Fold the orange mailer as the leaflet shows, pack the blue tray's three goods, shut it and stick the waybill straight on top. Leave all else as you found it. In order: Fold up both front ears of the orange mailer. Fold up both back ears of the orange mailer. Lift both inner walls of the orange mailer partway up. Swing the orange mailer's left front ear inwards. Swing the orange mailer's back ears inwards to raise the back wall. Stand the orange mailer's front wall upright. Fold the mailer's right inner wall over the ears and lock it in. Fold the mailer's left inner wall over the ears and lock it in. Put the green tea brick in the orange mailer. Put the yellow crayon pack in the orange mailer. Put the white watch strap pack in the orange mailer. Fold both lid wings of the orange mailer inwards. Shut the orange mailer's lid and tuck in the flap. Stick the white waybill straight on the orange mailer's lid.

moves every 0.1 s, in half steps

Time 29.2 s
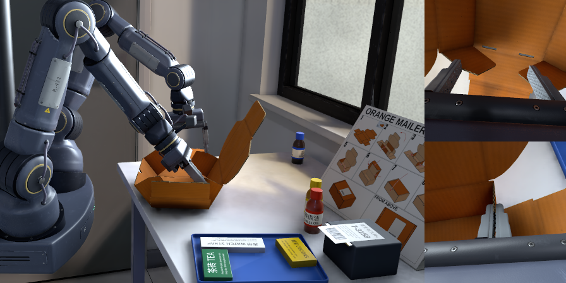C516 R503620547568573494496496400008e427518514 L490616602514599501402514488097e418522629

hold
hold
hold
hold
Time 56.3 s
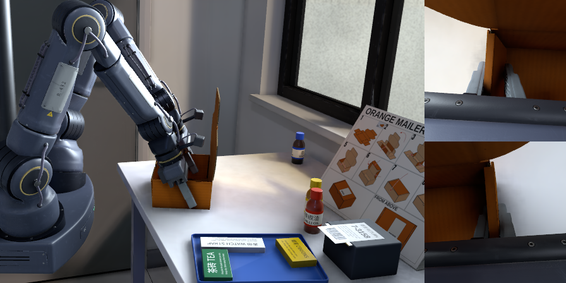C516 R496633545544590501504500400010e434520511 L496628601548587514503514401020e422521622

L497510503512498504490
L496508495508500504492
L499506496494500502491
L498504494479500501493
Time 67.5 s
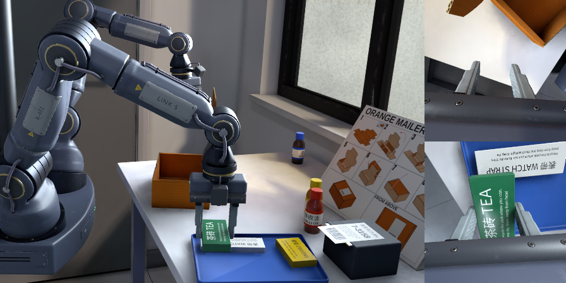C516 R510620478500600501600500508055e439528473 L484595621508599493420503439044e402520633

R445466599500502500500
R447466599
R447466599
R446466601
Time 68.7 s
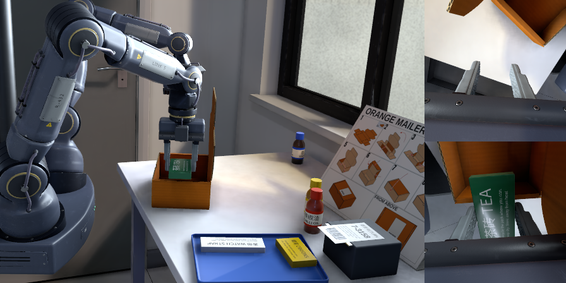C516 R487609546500600500600500505055e436521490 L483595621509599493420503439044e402520633

R494510617
R496512615
R494516611
R496540582500502500500
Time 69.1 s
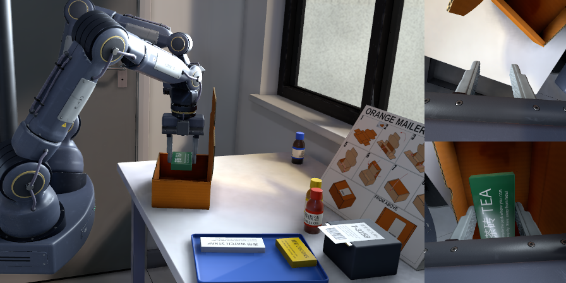C516 R486612569500600500600500505055e445525506 L483595621509599493420503439044e402520633

R496570546
R499588515
R499588503
R499572496502500499500
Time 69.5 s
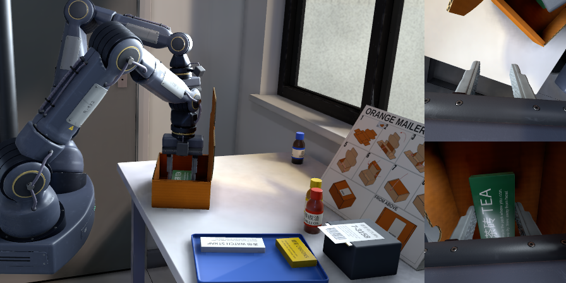C516 R486630573500600500600500504055e452531514 L483595621509599493420503439044e402520633

R499546496502500499510
R499518498
hold
hold
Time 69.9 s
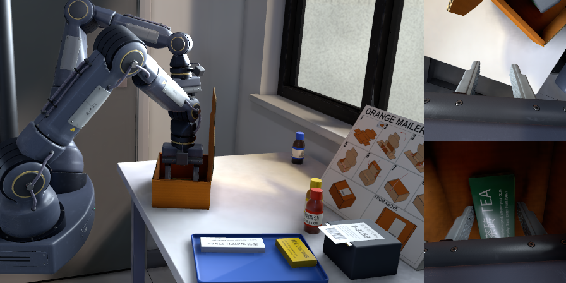C516 R486634573500600500600500504065e454533515 L483595622509599493420503439044e402520633

hold
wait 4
R499500496
hold
hold
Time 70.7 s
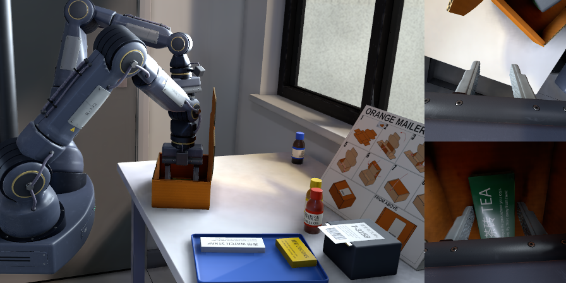C516 R486634573500600500600500504065e454533515 L483595621509599493420503439044e402520633

hold
R497454499
R499410496
R498388490
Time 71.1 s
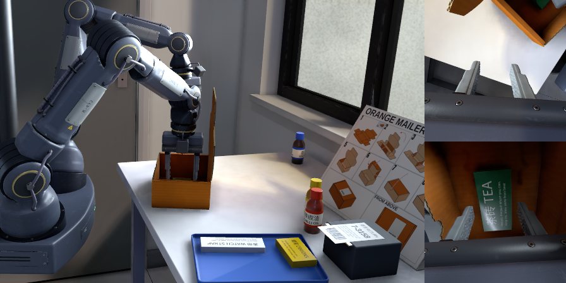C516 R486625573500600501600500504065e451530513 L483595622508599493420503439044e402520633

R498400473500498500500
R496442437
R496482403500496500500
R495506384500494500500
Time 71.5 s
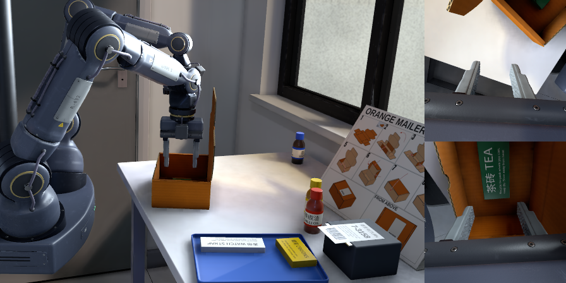C516 R486612559500600501600500506065e444524502 L483595621508599493420503439044e402520633

R496510380498494501500
R495512384498494501500
R496510386
R495510382500496500500
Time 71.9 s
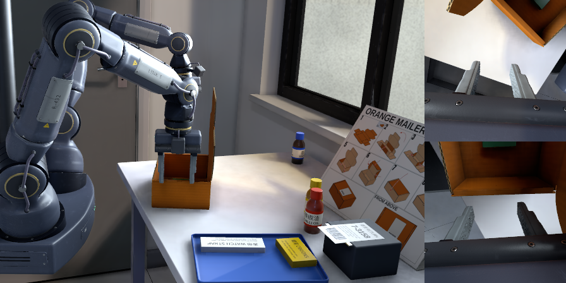C516 R485615535500600500600500510065e436522487 L483595621508599493420503439044e402520633

R500510385500496500500
R515512390500494500500
R534510398500494500500
R563510421498494501500
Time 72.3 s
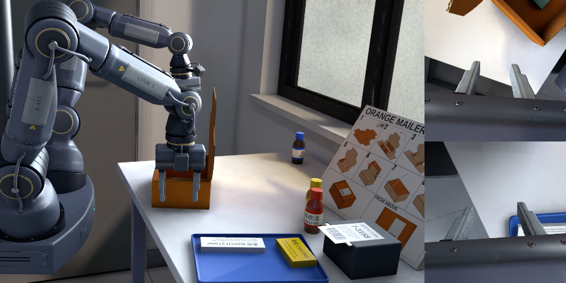C516 R490617513500600501599500514065e429521479 L483595621509599493420503439044e402520633

R586508445498494501500
R602510458
R606508463499496498500
R605508465499494498500
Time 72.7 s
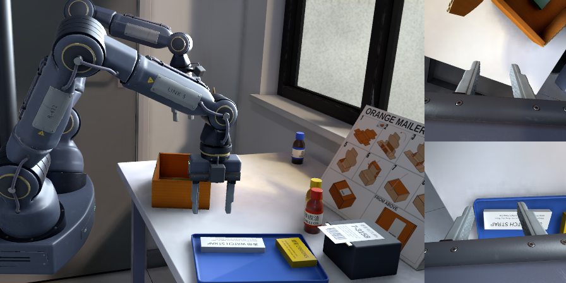C516 R511619504499600501598501517065e442527479 L483595621509599493420503439044e402520633

R605508465499494498497
R603508468499496498500
R607508467499496498500
R605508465500496500500
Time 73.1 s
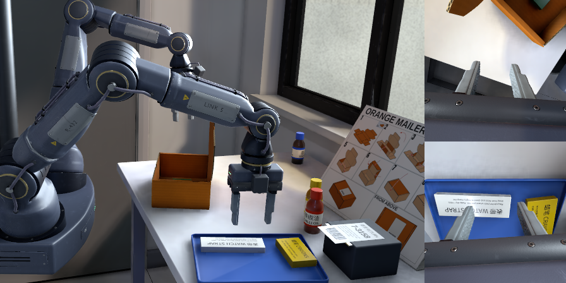C516 R533621497499600500598501521063e458538480 L483595621509599493420503439044e402520633

R603508466500494500500
R598506470
R586504474499496498500
R565502480
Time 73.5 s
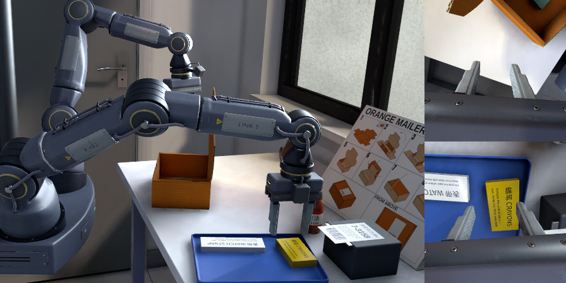C516 R552623491499600501597501524062e473556484 L483595621509599493420503439044e402520633

R534502489
hold
hold
hold
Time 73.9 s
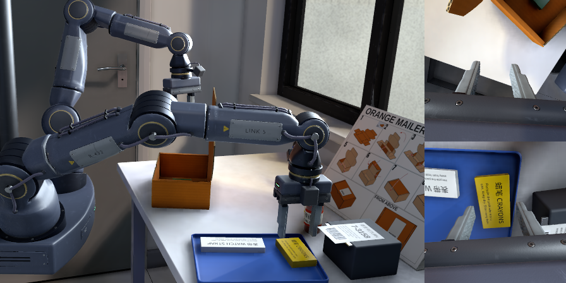C516 R555623490499600500597501524062e477562486 L483595621509599493420503439044e402520633

hold
hold
R496496501
hold
hold
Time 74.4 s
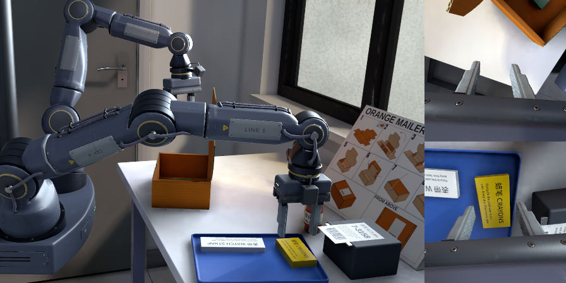C516 R555623490499600500597501524062e476561486 L483595621509599493420503439044e402520633

R498500501
hold
R498502501
R497518499
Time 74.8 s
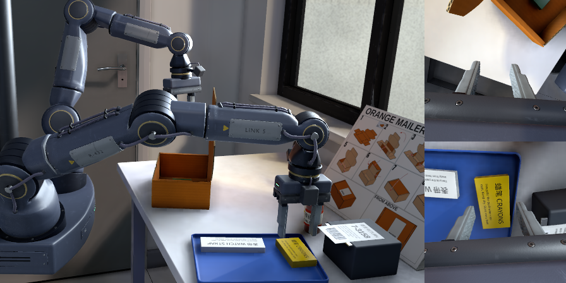C516 R555623490499600500597501524062e477561487 L483595621509599493420503439044e402520633

R495538498
R495544498
R496534500
R493518498
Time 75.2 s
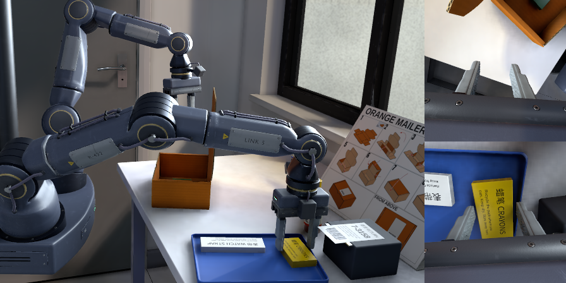C516 R554631490499600500597501524062e477562485 L483595621509599493420503439044e402520633

R486506497
R483498494
R482500496
R489504498
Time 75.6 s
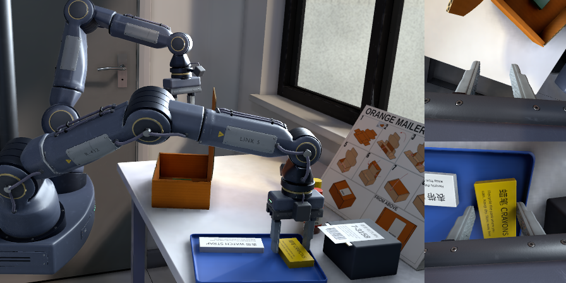C516 R551632489499600500597500524062e475559483 L483595621509599493420503439044e402520633

R493510498
R497510499
hold
hold
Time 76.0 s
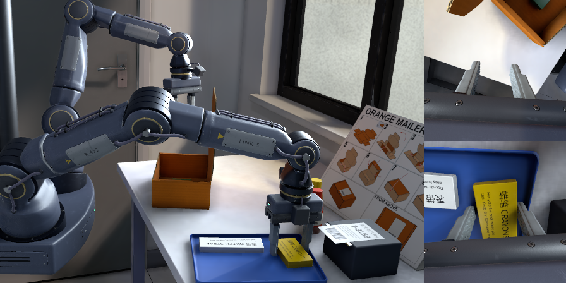C516 R551634489499600500597501524062e475559483 L483595621509599493420503439044e402520633

R498496501500500500491
hold
R498498501
hold
